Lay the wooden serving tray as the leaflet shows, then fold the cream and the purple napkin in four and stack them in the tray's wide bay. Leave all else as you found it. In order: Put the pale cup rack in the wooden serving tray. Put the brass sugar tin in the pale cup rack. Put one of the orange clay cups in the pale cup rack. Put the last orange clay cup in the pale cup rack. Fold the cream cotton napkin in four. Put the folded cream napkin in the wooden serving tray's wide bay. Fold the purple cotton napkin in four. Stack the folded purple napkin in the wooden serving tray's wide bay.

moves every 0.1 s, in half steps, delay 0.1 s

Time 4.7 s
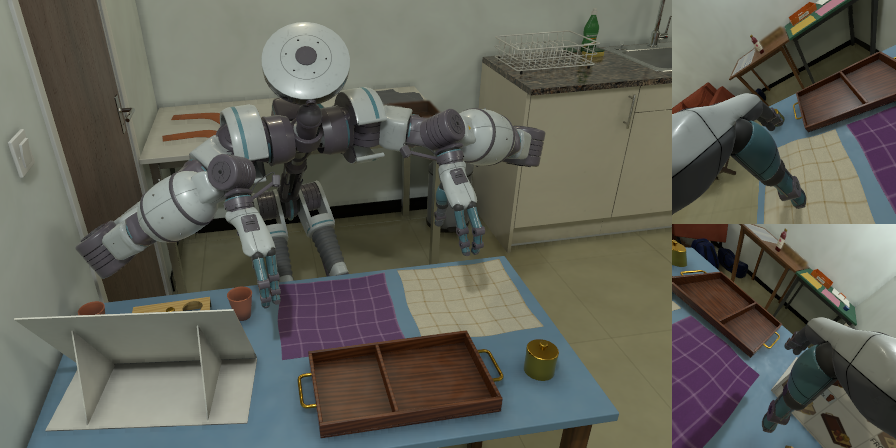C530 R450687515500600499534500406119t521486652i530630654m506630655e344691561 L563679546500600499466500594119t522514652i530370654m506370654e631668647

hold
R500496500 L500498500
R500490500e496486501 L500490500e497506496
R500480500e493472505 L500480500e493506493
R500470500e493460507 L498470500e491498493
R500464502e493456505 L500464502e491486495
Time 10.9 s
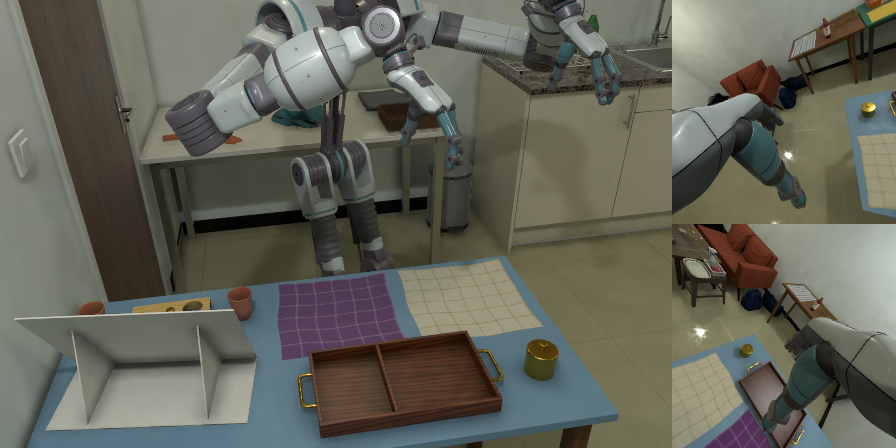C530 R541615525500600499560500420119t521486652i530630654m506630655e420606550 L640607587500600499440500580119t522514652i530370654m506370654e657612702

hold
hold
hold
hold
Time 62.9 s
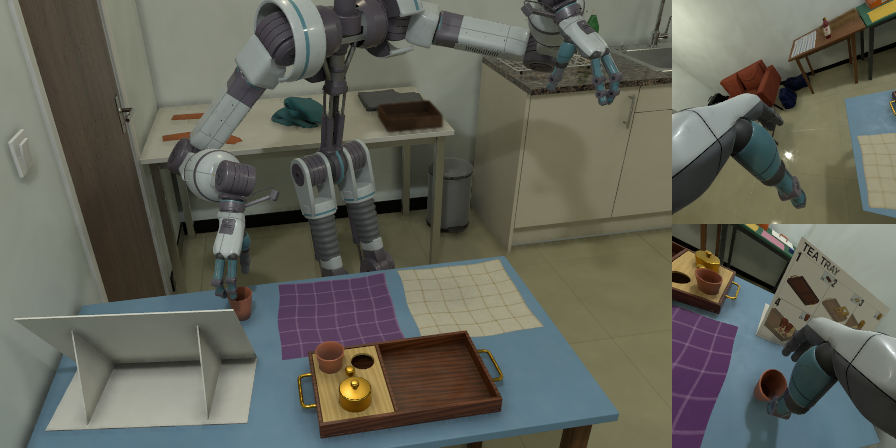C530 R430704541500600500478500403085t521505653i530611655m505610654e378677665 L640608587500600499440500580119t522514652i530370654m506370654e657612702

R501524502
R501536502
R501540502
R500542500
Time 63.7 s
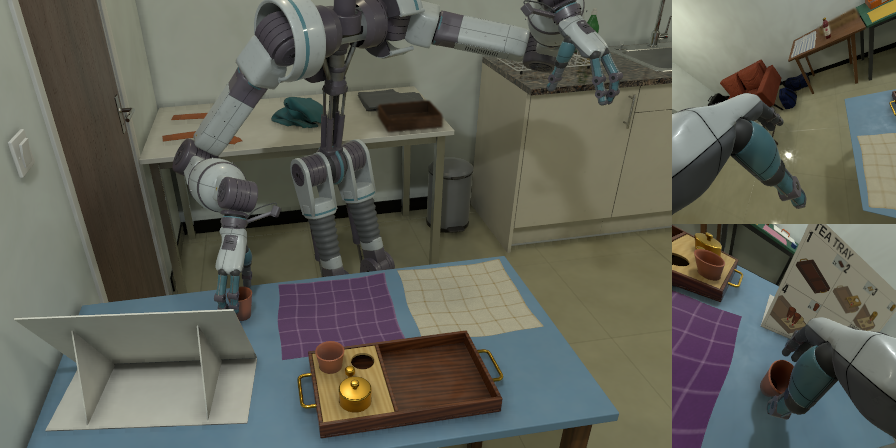C530 R430717541500600500478500403085t521505653i530611655m505610654e381679669 L640607587500600499440500580119t522514652i530370654m506370654e657612702

R500504500e495496497
hold
hold
Rt500501500i500499500m500498500
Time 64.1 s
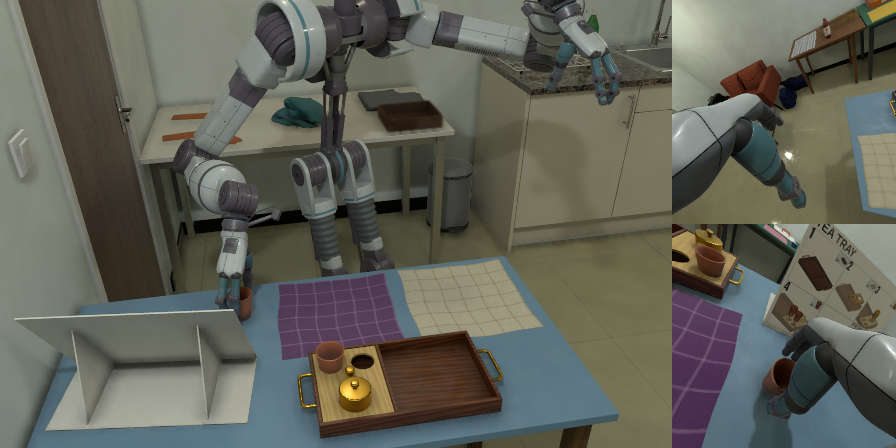C530 R430718542500600500478500403085t521505653i530611655m505610654e381679669 L640608587500600500440500580119t522514652i530370654m506370654e657612702

Rt500505500i500496500m500495500
hold
Rt500504500i500496500m500495500 L500500500
Rt500504500i500496500m500495500
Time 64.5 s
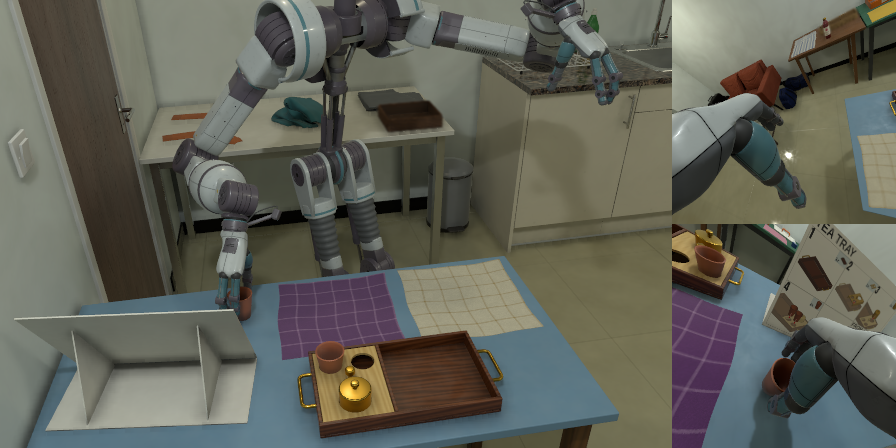C530 R430718541500600500478500403077t522509653i530607655m505606654e381679669 L640607587500600499440500580119t522514652i530370654m506370654e657612702

Rt500504500i500496500m500495500
Rt500504500i500496500m500495500
Rt500504500i500496500m500495500
Rt500504500i500495500m500495500
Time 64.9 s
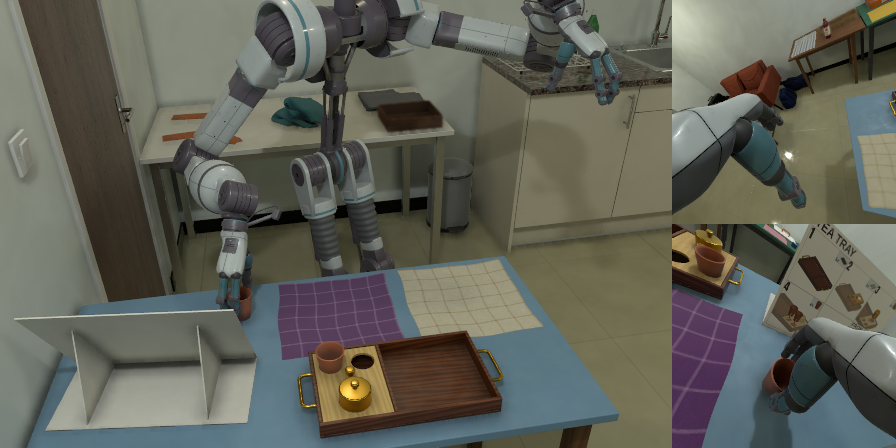C530 R430718541500600500478500403067t522514653i530602655m505600654e381679669 L640607587500600499440500580119t522514652i530370654m506370654e657612702

Rt500504500i500495500m500495500
Rt500504500i500495500m500495500
Rt500504500i500495500m500495500
Rt500504500i500495500m500495500
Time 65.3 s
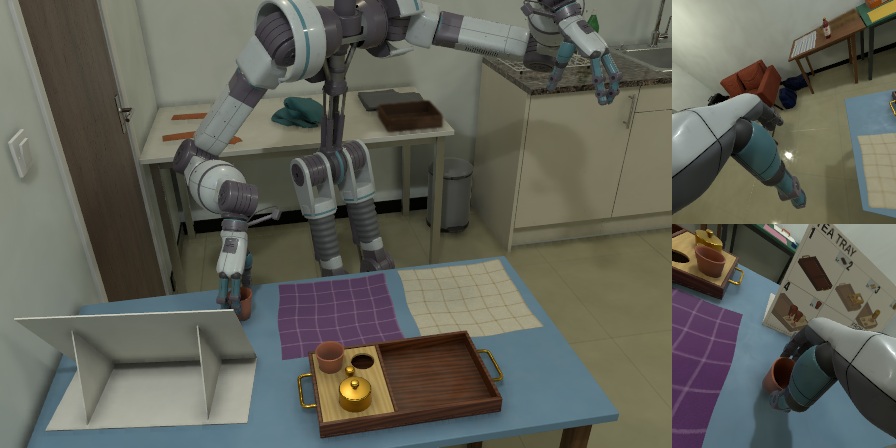C530 R430718541500600500478500403057t522518653i530596655m506594654e381679669 L640607587500600499440500580119t522514652i530370654m506370654e657612702

Rt500499500i500494500m501500500
Ri500494500m500501500
Rt500505499i500498499m500499499
Rt500512499i500497499m500496499
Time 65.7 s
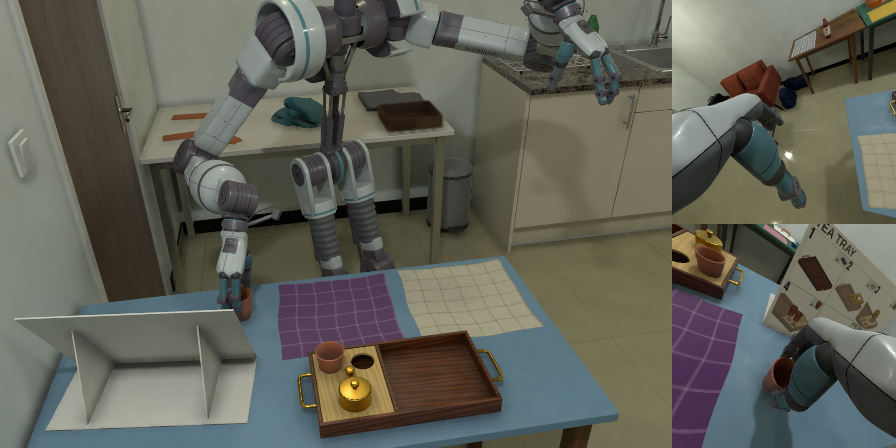C530 R430718541500600500478500403055t522516653i530591655m506593654e381679669 L640607587500600499440500580119t522514652i530370654m506370654e657612702

Rt501516498i500495499m500495499
Rt501513499i500493499
Ri500491499m500495500
Rm500495499
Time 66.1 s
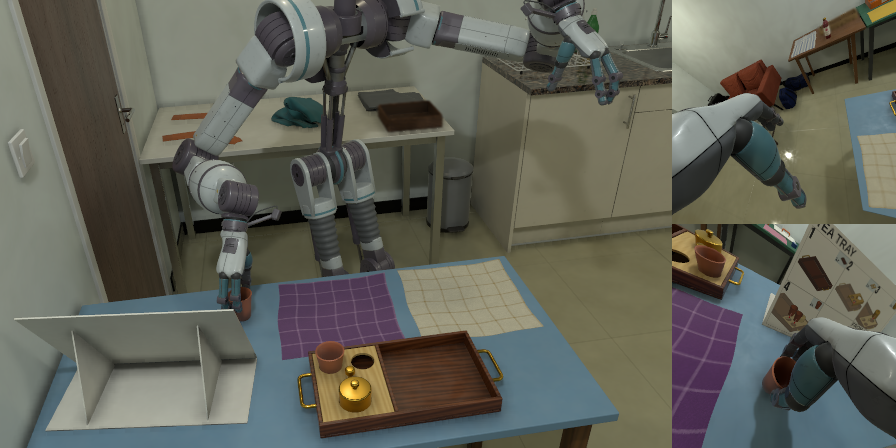C530 R430718541500600500478500403051t522520653i530593655m506592654e381679669 L640607587500600499440500580119t522514652i530370654m506370654e657612702

hold
hold
R500484500
R501464498
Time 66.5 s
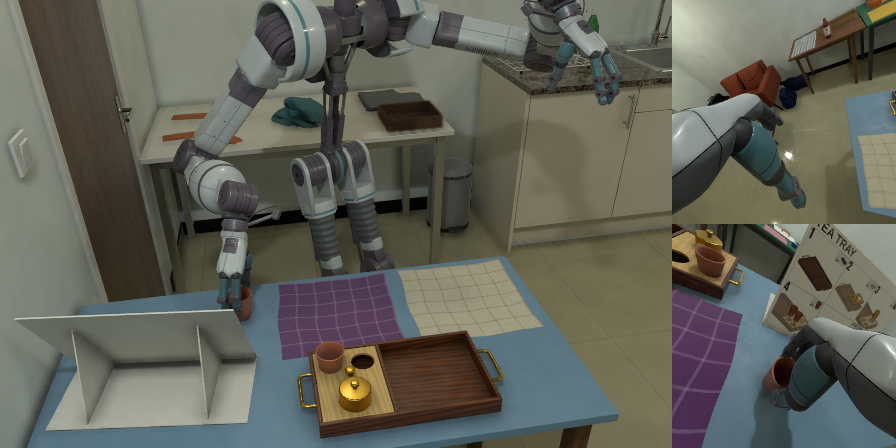C530 R430718541500600500478500403051t522520653i530592655m505591654e381679669 L640607587500600499440500580119t522514652i530370654m506370654e657612702

R513442488500496500500
R533432475500490500500
R559446457502484499500
R582472443502478499500e505498401
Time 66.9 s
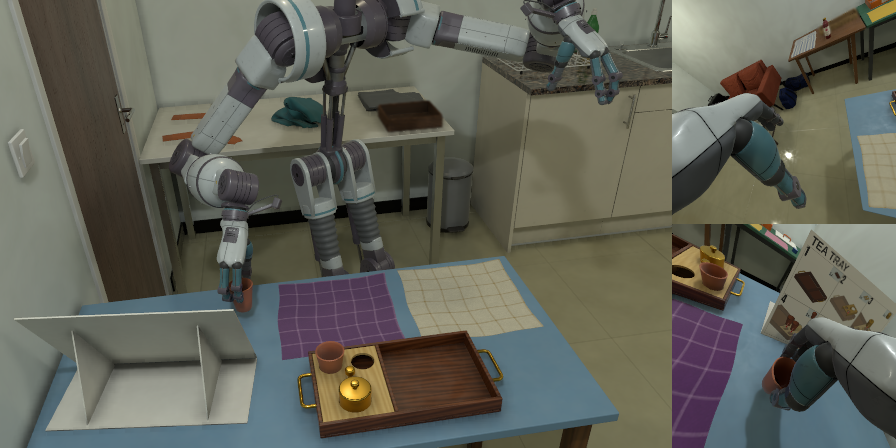C530 R434706538500600499482499402051t522520653i530592655m505591654e379678659 L640607588500600499440501580119t522514652i530370654m506370654e657612702

R596490439500476500500e514500399
R598492443500476500500e521500401
R600492448500476500500e527502406
R600490448499476498500e533500406
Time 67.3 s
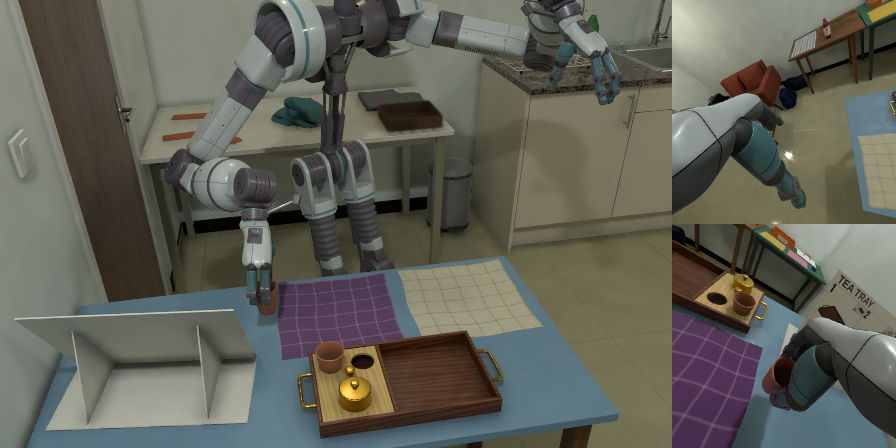C530 R453703527499600500499500400051t522520653i530592655m505591654e383678638 L640608587500600500440500580119t522514652i530370654m506370654e657612702

R600490448499476498500
R602490448499476498500
R602490448499474498500
R601490450499474498500
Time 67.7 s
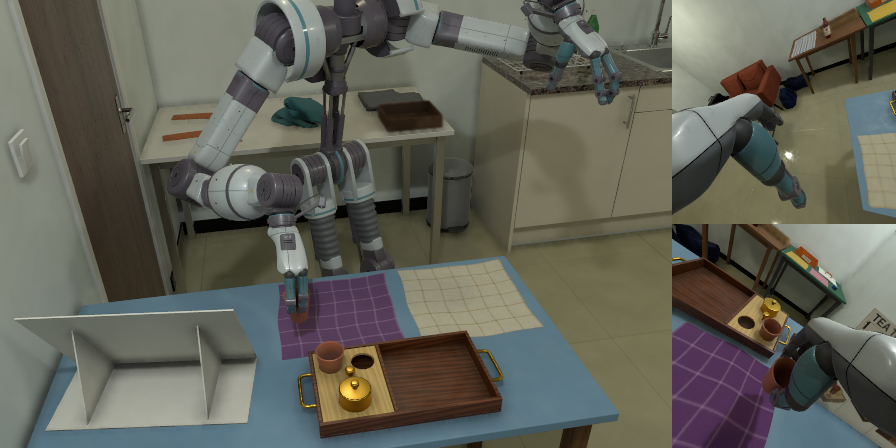C530 R474701516499600500516500401051t522520653i530592655m505591654e392677619 L640607587500600500440500580119t522514652i530370654m506370654e657612702

R600490448499474496500
R599490444499472496500
R596496439499468498500
R588500433499466498500
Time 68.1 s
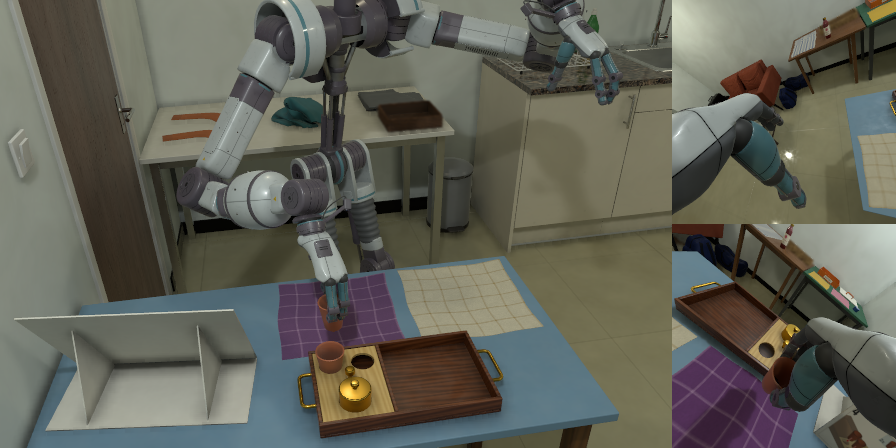C530 R494699505499600500535500406051t522520653i530592655m505591654e404676602 L640607587500600500440500580119t522514652i530370654m506370654e657612702

R567514426499464496500
R542524425499466496500
R515526440499474496500
R498520463499484498500
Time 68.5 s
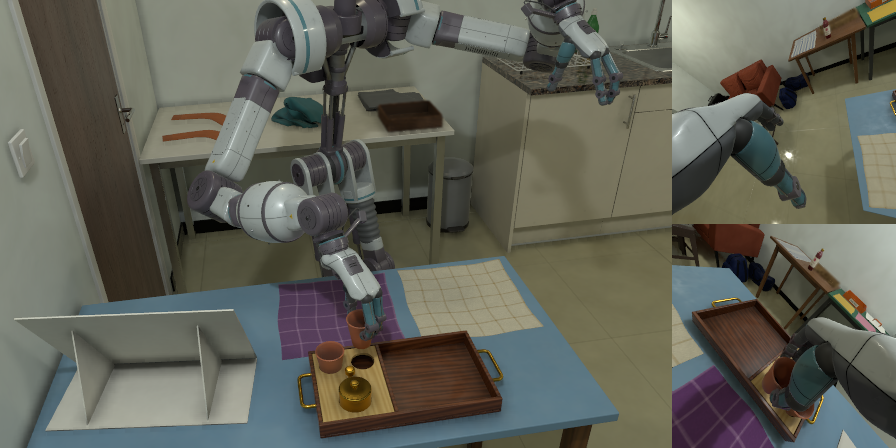C530 R505702492499600500554501416051t522520653i530592655m505591654e411672592 L640608587500600500440500580119t522514652i530370654m506370654e657612702

R493512483498492499500
hold
hold
hold
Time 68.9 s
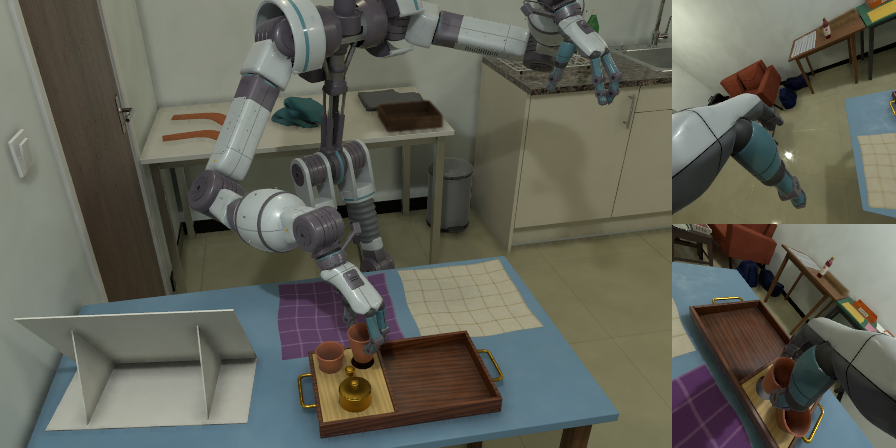C530 R505704487500600500560500420051t522520653i530592655m505591654e412671590 L640607587500600499440500580119t522514652i530370654m506370654e657612702

hold
R499504502
R499508504499500502500
R499510504
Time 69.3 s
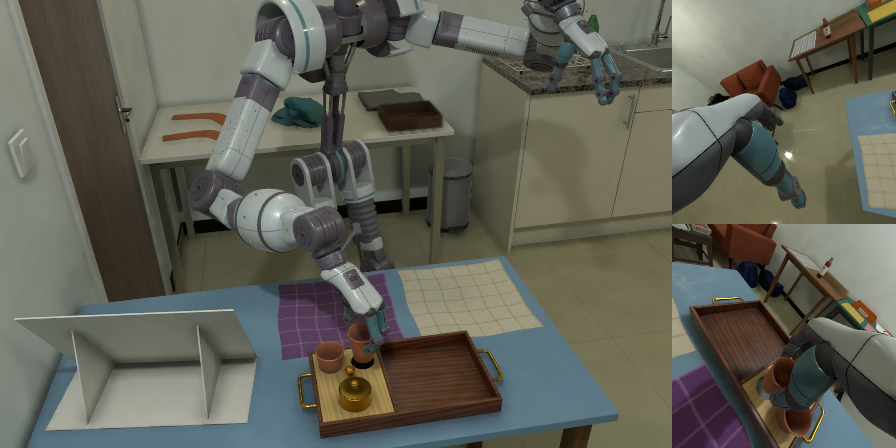C530 R505705487500600499560500420051t522520653i530592655m505591654e412671590 L640607587500600499440500580119t522514652i530370654m506370654e657612702

R501510502
R500512500
R500514500
R500512500
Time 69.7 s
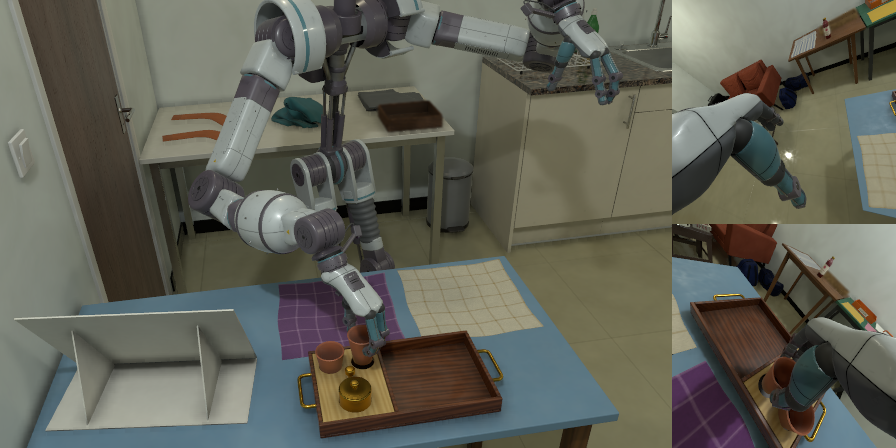C530 R505707487499600499560500420051t522520653i530592655m505591654e412672591 L640607587500600499440500580119t522514652i530370654m506370654e657612702

R501512502
R501510502
R501512502
R500512500
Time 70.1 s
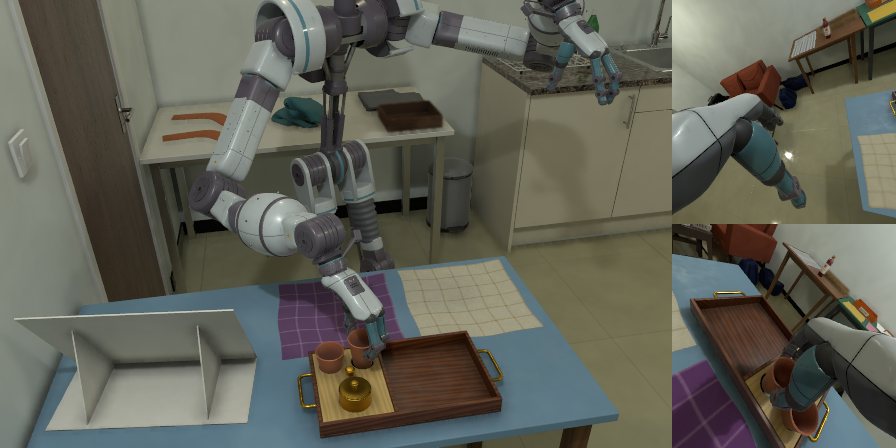C530 R505710488499600499560500420051t522520653i530592655m505591654e412672592 L640607587500600499440500580119t522514652i530370654m506370654e657612702

R500514500
R500512500
R500512500
R500512500
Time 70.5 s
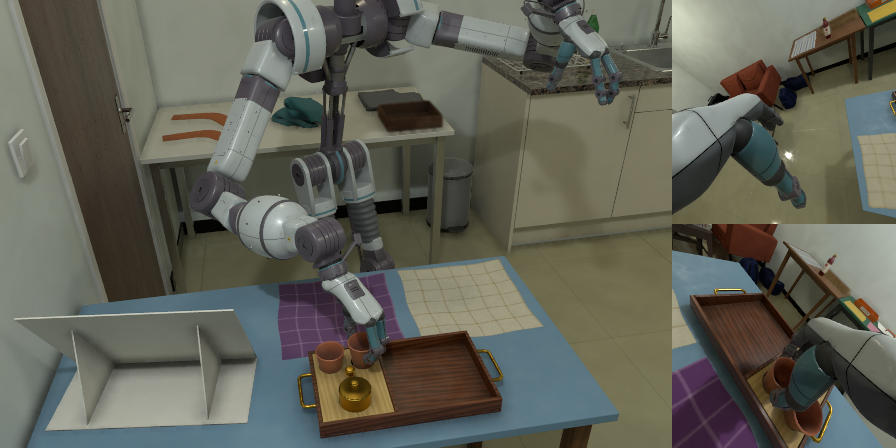C530 R505712488499600499560500420051t522520653i530592655m505591654e413673592 L640607587500600499440500580119t522514652i530370654m506370654e657612702

R500512500
R500510500
R500510500
R500512500
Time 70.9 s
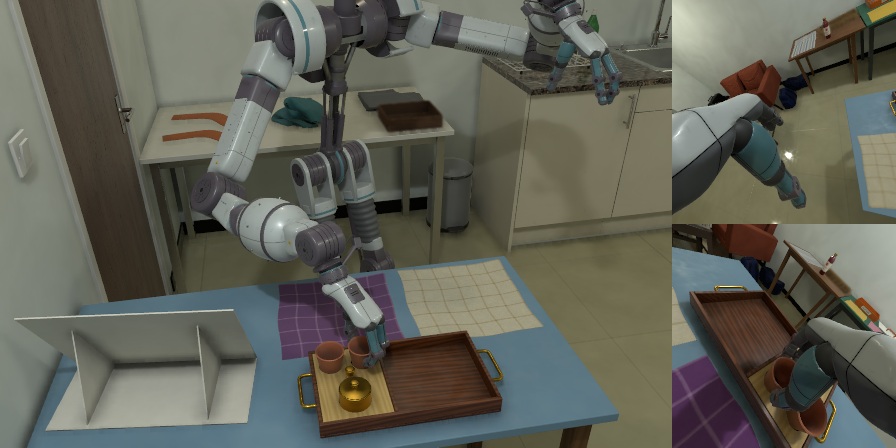C530 R505715487499600499560500420051t522520653i530592655m505591654e413674593 L640607587500600499440500580119t522514652i530370654m506370654e657612702

R500512500
R500500500
hold
hold
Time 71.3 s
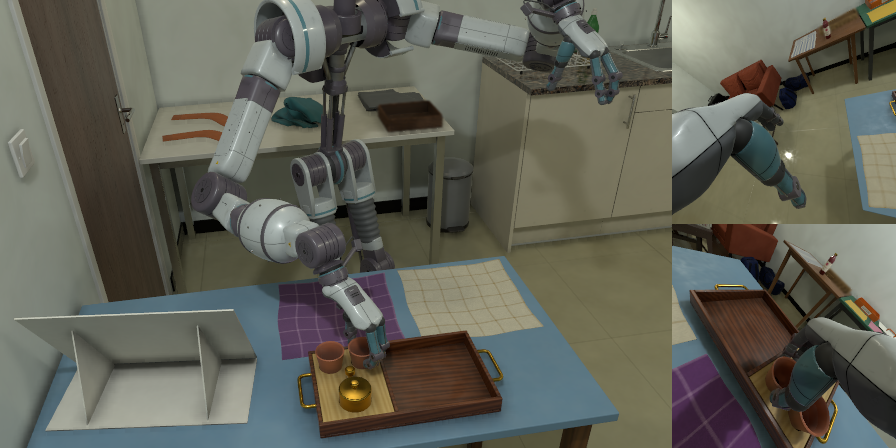C530 R505715488499600499560500420051t522520653i530592655m505591654e413674593 L640608588500600499440500580119t522514652i530370654m506370654e657612702

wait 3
Rt500510499i499495499m501497499
Rt500503500i500498500m500499500
Rt500499500i500501500m500501500
hold
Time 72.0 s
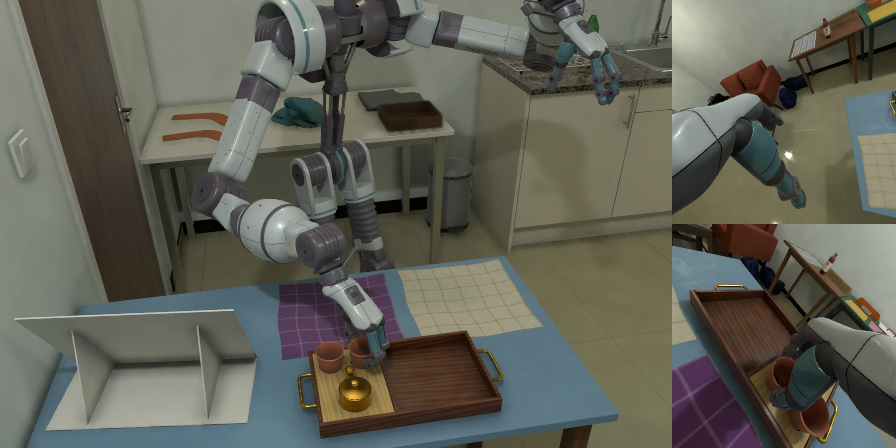C530 R505715488499600499560500420054t522518653i530593655m505592654e413674593 L640607587500600499440500580119t522514652i530370654m506370654e657612702

Rt500499500i500501500m500501500
Ri500501500m500501500
Rt500497500i500503500m500503500
Rt500494500i500508500m500508500
Rt500492500i500510500m500511500
Rt500491500i500511500m500512500
Rt500494500m500509500
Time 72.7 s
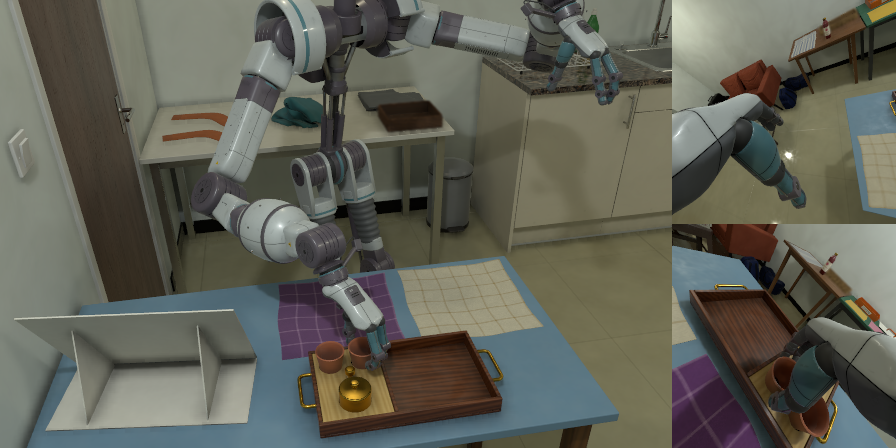C530 R505715487499600499560500420070t522511654i530602655m505602654e413674593 L640607587500600499440500580119t522514652i530370654m506370654e657612702

Rt500498500
hold
hold
R500482500t500501500i500499500m500498500 L495514495500502500500t500499500i500501500m500502500
R500462500t500505500i500496500m500495500 L489532490500504500500t500495501i500505501m500505500
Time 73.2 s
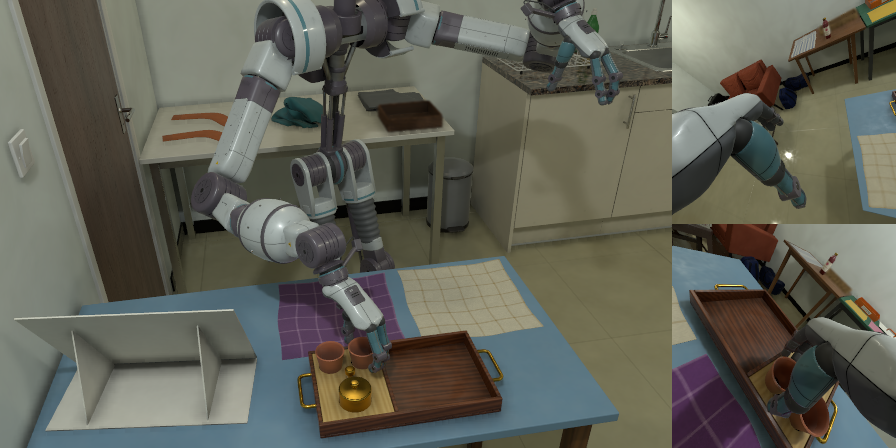C530 R505715488499600499560500420080t522507654i530607655m505608654e413674593 L640607587500600499440501580119t522514652i530370654m506370654e657612702

R503434505500502500500t500508500i500492500m500491500 L479560483500510500500t500492501i500508501m500508500
R513422519500506500500t500510500i500490500m500490500 L469584475500512500500t500490501i500510501m500510500
R532442549500512500500t500510500i500489500m500489500 L463600471500514500500t500490500i500510500m500511500
R550478578501518502500t500510500i500489500m500489500 L463602469500516500500t500490500i500510500m500511500
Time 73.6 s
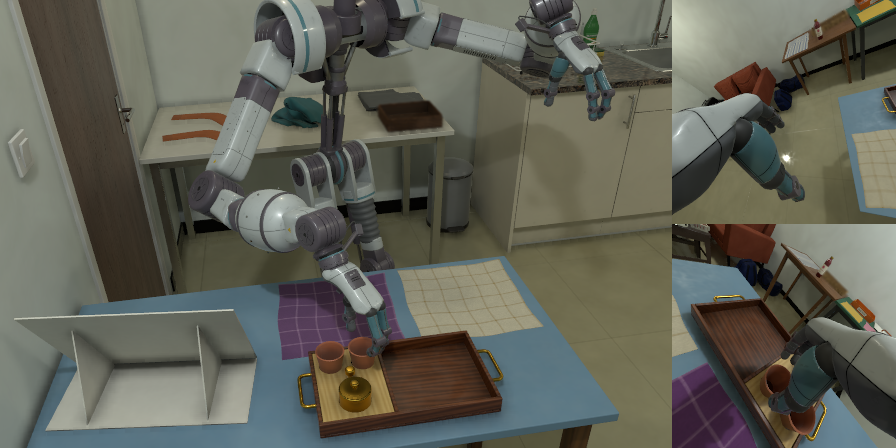C530 R507702490499600498558499418062t522516654i530598655m505598654e412672591 L635621583500600500445500584103t522504653i530381655m506380654e655621702

R560508594502522501500t500509500i500495500m500495500 L463604471500516500500t499489500i500510500m500511500e486548502
R563516595502524499500t500502500i500495500m500495500 L463602469498516501500t500489500i500510500m500511500e484546502
R560518594500524500500t500503500 L461602469498516501500t500489500i500511500m500511500e481546499
R560518594500522500500t500502499i500496499m500499500 L461602469498516501500t500489500i500510500m500511500
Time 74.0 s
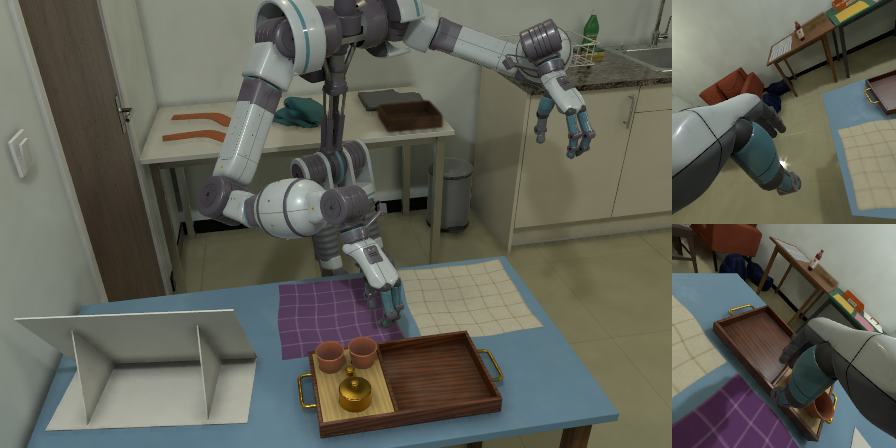C530 R517702506499600499546500411045t522525654i530591655m505590654e417679597 L628640577500600500454500589080t521492653i530392655m506392654e652628702

R560518594500522500500t501514497i499490498m500496499 L461604469500516500500t500490500i500511500m500511500
R561516596502524499500t500502500i499500500m501500500 L463604469500516500500t500491500i500511500m500511500
R561512596502524501500t500505500i500498500m500498500 L463604469498516501500t500491500i500506500m500505500
R560512594501522502500t499495501i500505501m500501501 L463604471498516501500t500493500i500505500m500505500e476542494
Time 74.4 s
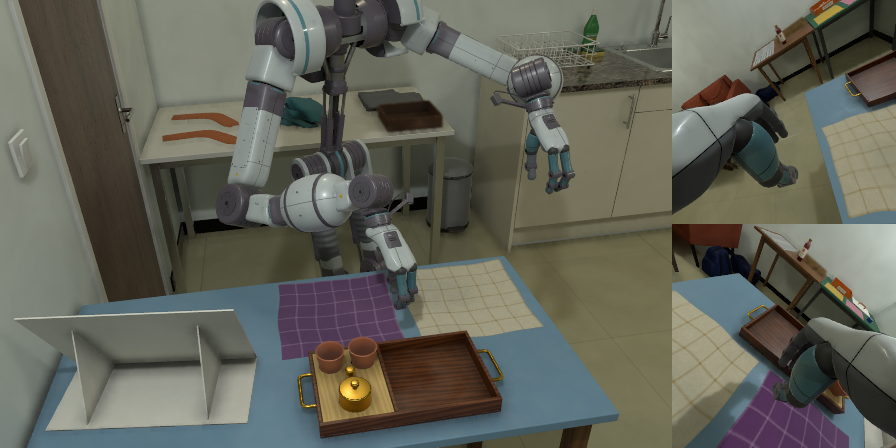C530 R531706528500600500528500404034t522531652i529584654m506587654e430691610 L619664570500600500466500594050t521479653i530408655m506408654e646641700

R560508592501522502500 L463602469498516501500t500498500i500503500m500503500e477540490
R556508584500520500500m500501500 L463600469498514501500t500502500i500502500m499500500e474540486
R542506563500514500500 L461606469500514500500t500493499i500507499m500503500
R525502539501508502500 L463602469500516500500t500499500i500501500m500501500
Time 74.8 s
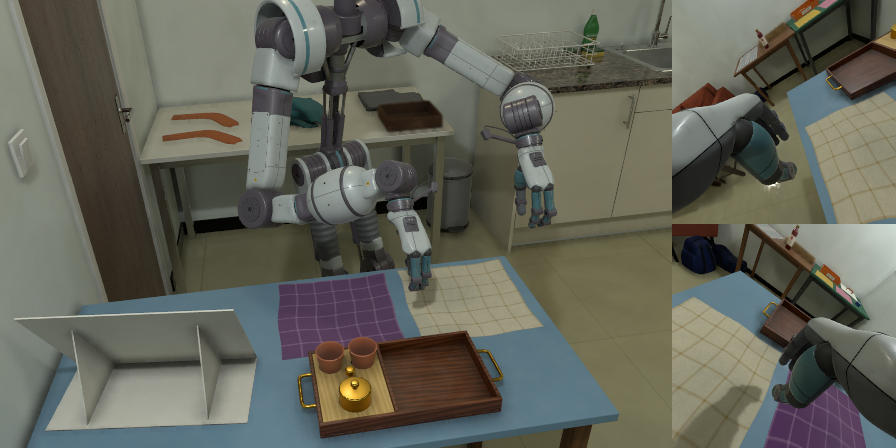C530 R542708546500600499514499401039t521528653i529588655m506588655e442698619 L612685563500600500476500597044t521475653i530411655m506410654e641649697

R510500516502504501500 L463598471498516501500t500497500i500502500
L467592471498514501500t500501500i500497500
L476568480498510501500
R500500500500500500500 L484542488
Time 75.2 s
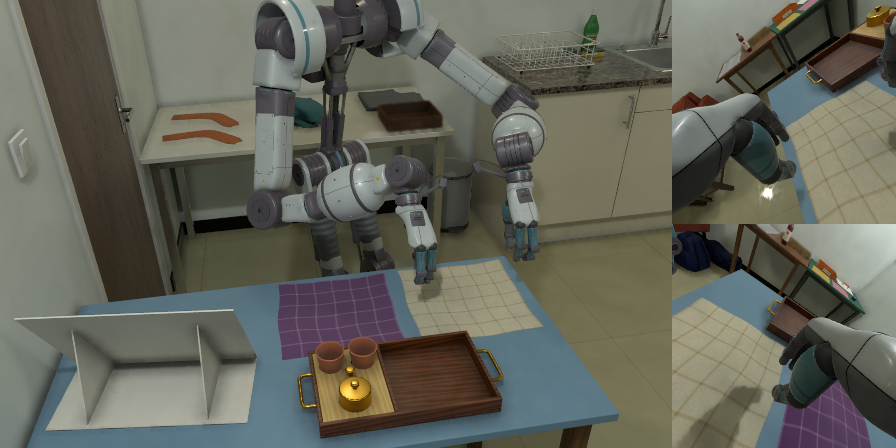C530 R544708550499600500511500401039t521528653i529588655m506588654e444698620 L605704557500600500487500599039t521472653i530413655m506412654e635656693

R500500500 L492518494498502499500
L498508499
hold
hold
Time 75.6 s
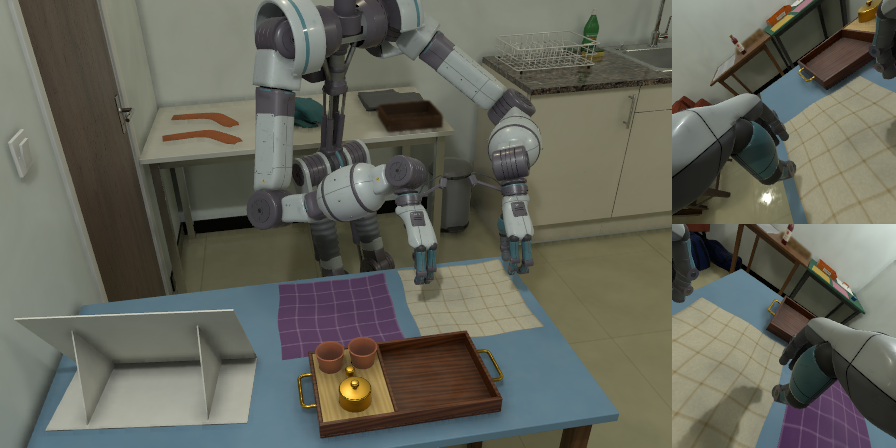C530 R545708550499600500511500401039t521528653i529588655m506588654e444698620 L603708556500600500489500599040t521472653i530412654m506412654e633657693

R500506500 L500504500
R499534502 L501532504502500501500
R497566505 L500564506
R497578505502500499500 L500578506
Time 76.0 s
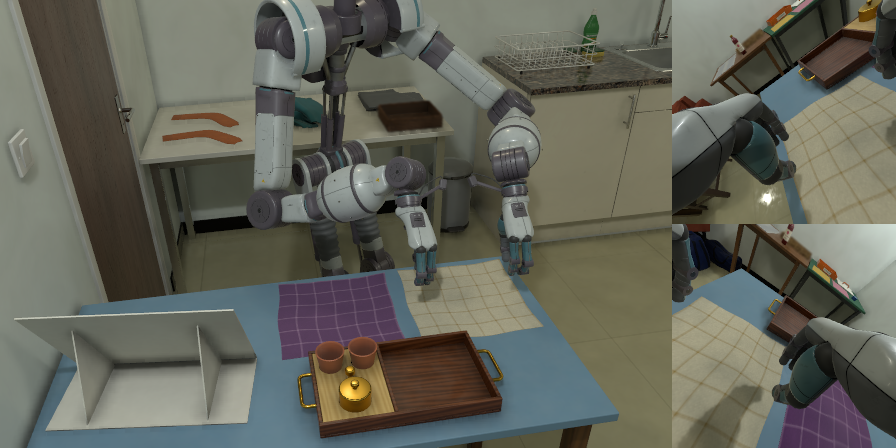C530 R544712550499600500511500401039t521528653i529588655m506588654e443699623 L603712557500600500489500599040t521472653i530412654m506412654e632659693

R499568502 L499568504
R500558500 L501560502
R499558502 L498558501
R500540500 L498542501
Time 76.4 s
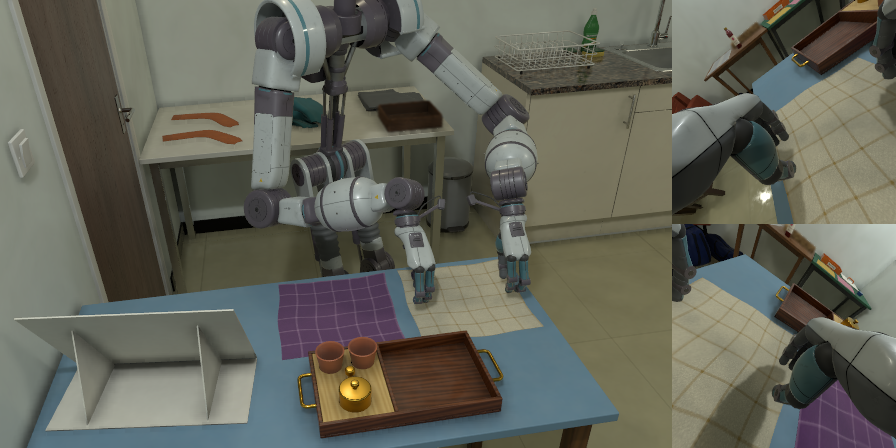C530 R544727550500600501511501401039t521528653i529588655m506588654e440700627 L603727557500600501489499599040t521472653i530412654m506412654e628665694

R500520500 L500518500
Ri501502500 L501512502
hold
R501510502i501502501
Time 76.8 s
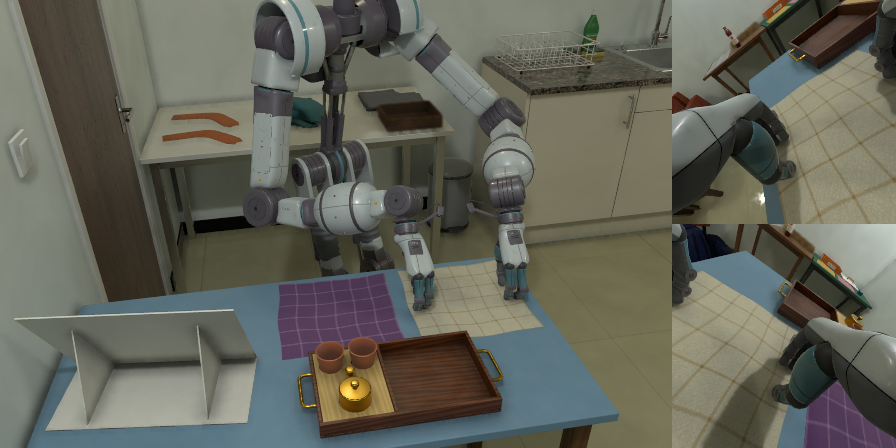C530 R544729550500600500511500401039t521528653i529587654m506588654e440700628 L603729557500600500489500599040t521472653i530412654m506412654e627665694

Rm500501501 Lt500501501
Ri500502501
Li501500501m500499501
hold
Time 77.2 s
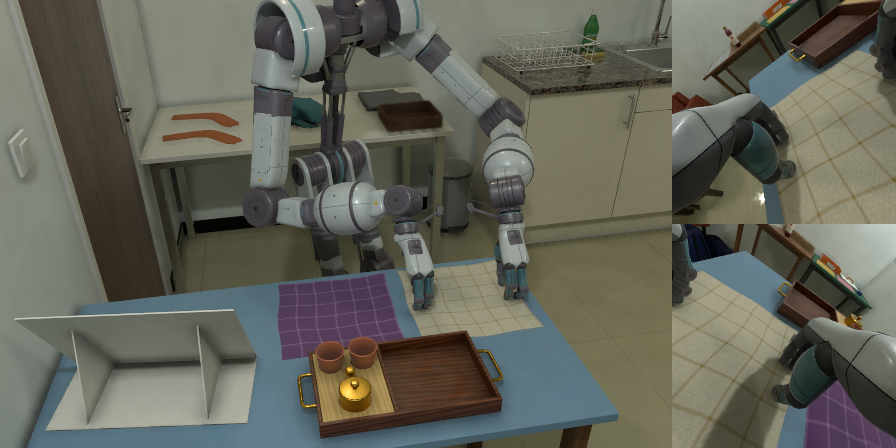C530 R544729550500600499511499401039t521528653i530588655m506588654e440700628 L603729557500600500489500599039t521471653i529412654m506412654e627665694

hold
Rt500501500i500499500m500499500 Lt500498500i500502500m500501500
R502508499t500504500i500496500m500495500 L502510501t500495500i500505500m500505500
Ri500495500 Li500506500
Rt500504500m500495500 L502508501t500494500i500507500m500505500
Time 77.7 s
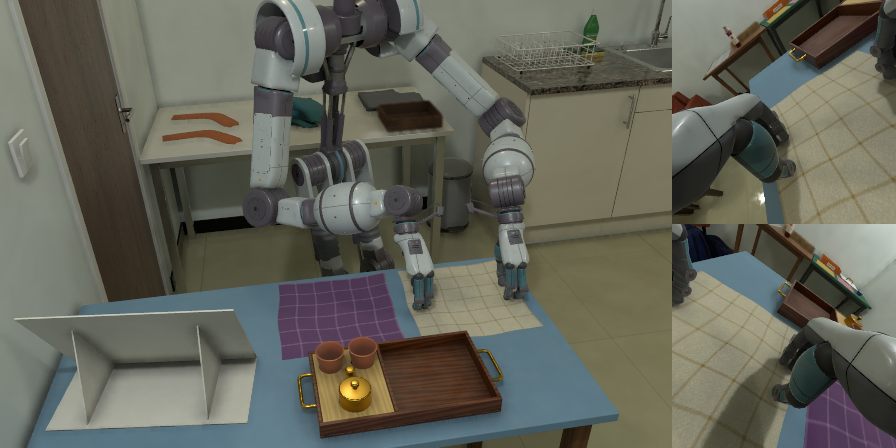C530 R544729550500600499511499401034t521531653i530586655m506584654e440700628 L603729557500600500489500599033t521468653i530413655m506416655e628665695

R500506500t500504500i500495500m500495500 Lt500495500i500508499m500505500
Ri500495500m500495500 Lt500495500i500508499m500505500
Rt500503500i500495500m500495500 Lt500495500i500507500m500505500
Rt500504500i500495500m500495500 L502508499t500495500i500505500m500505500
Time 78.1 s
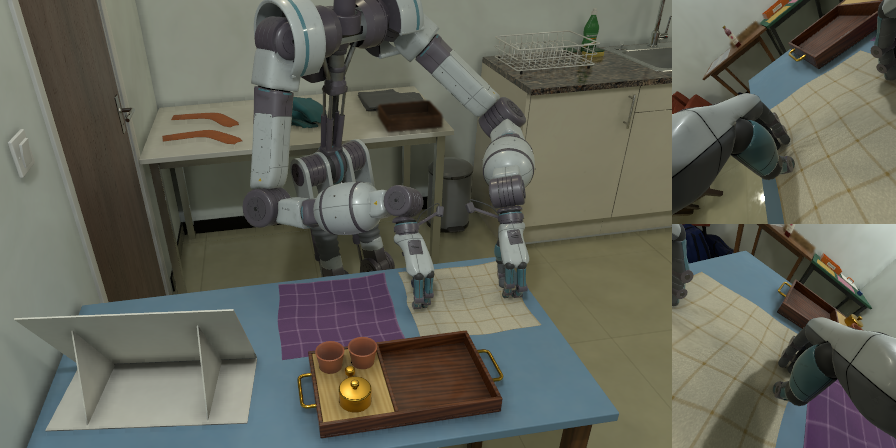C530 R544729550500600500511500401025t522534653i529581655m506579654e440701628 L603729557500600500489500599021t522463654i530422655m506422654e628665695

R501508502i500495500m500495500 Lt500495500i500506500m500505500
R501510502t500504500i500495500m500495500 Lt500494500i500507500m500505500
Rt500504500i500495500m500495500 L501510502t500494500i500506500m500505500
Rt500504500i500495500m500495500 Lt500494500i500507500m500505500
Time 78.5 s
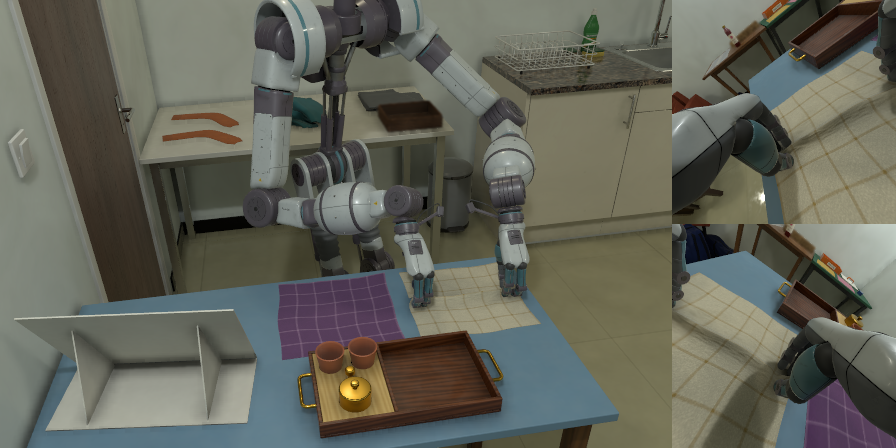C530 R544729550500600500511500401015t522538653i529576655m506573654e440700628 L603729557500600500489500599009t521458654i530428655m506428655e628665694

Rt500504500i500495500m500495500 L501512502502500499500t500494499i500507499m500505500
Rt499504500i500495500m500495500 Lt500493499i500507499m500505500
Rt499505500i500495500m500495500 L502510499t500493499i500507499m500505500
Rt500505500i500494500m500495500 Lm500505500
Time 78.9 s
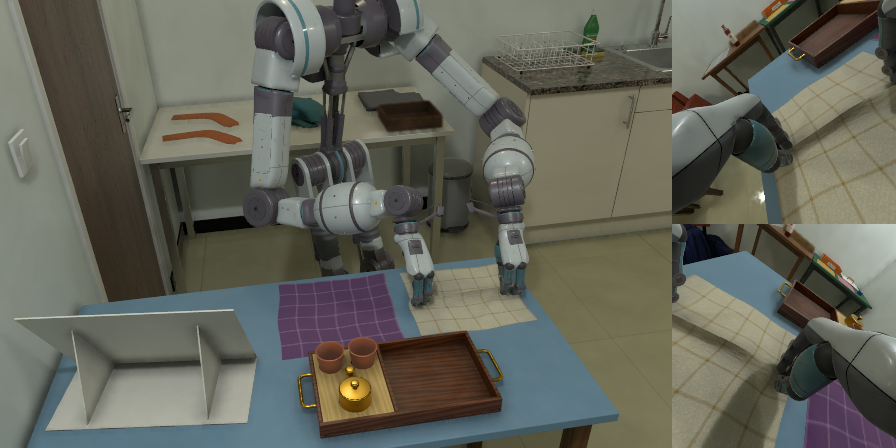C530 R544729550500600500511500401005t521543653i529570655m506567655e440700628 L603729557500600501489499599000t521455654i530435655m506434655e628665694

Rt500505500i500494500m500495500 Lt500498499m500505500
Rt500506500i501494500m500495500 Lt501492498i500505498m500502499
Rt500507500i501494499 L502512501502500499500t501485496i499509497m500503498
Rt500506500i500495499 L502510501t502478493i499513495m500504497
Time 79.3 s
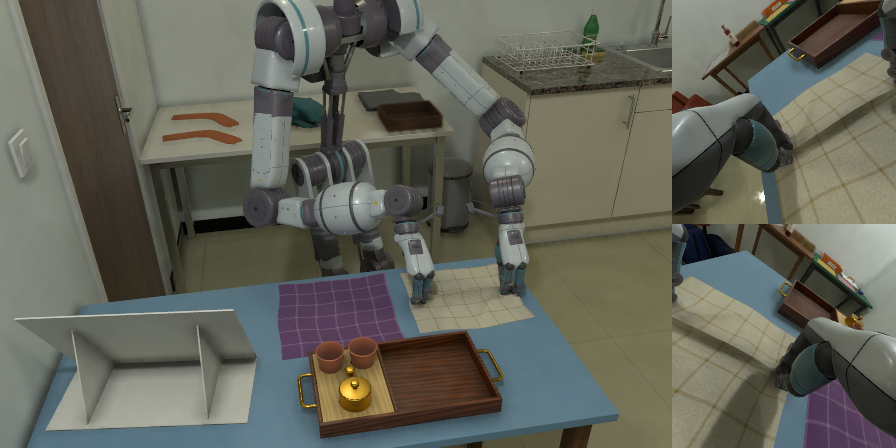C530 R544729550500600500511500401000t521545654i530565656m506562655e440700628 L603729557500600501489499599000t521454654i530436655m506436655e628665694

R500512500502500501500t501510497i499492497m500496498
Rt501517495i499487496m501494497 Lt502479493i499514494m501505497
Rt502522492i499484494m501492496
hold
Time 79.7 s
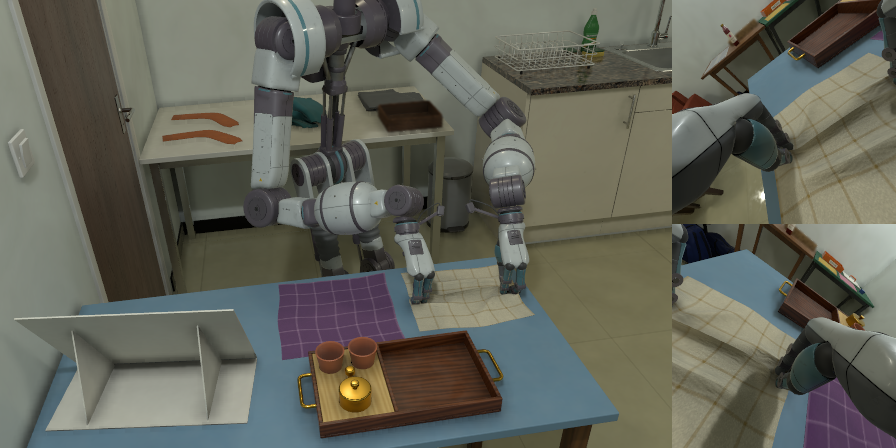C530 R544729550500600502511502401000t521546655i531564655m506562655e441700628 L603729557500600501489499599000t521453654i531436655m506436654e628665694

hold
hold
R499496498 L502496501500500500500
R499478498498500501500 L504478501
R499450498 L506450498498500501500
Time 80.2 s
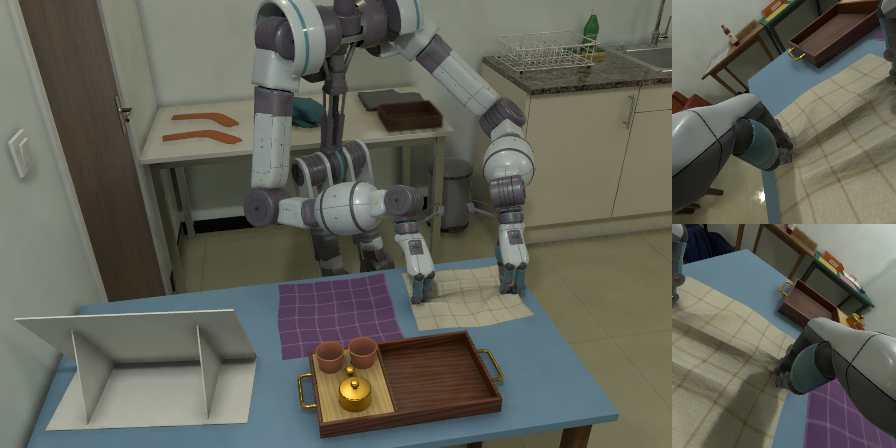C530 R544728550500600502511502401000t521547654i531562655m506562655e441701627 L603729558500600501489499599000t521453654i531435655m506436654e628665694

R499430498496500501500 L505430497
R499426496 L501426498
R500428494e514490467 L500430494500500500500
R501430487 L503430487
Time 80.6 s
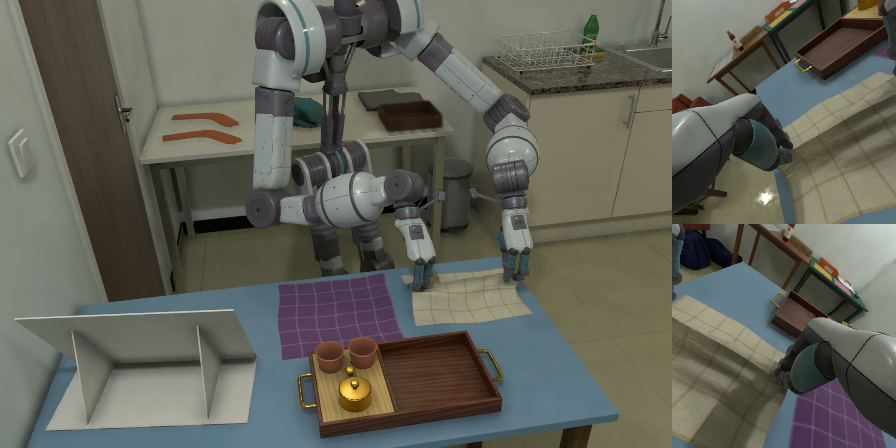C530 R544714550500600499511499401000t521549654i530560654m506562655e444699623 L604714557500600500489500599000t521453654i531435655m506436654e632660694

R501430479 L503432481e514468476
R503440466 L503440466e509470462
R505448451 L506450453
R506464438 L506464438
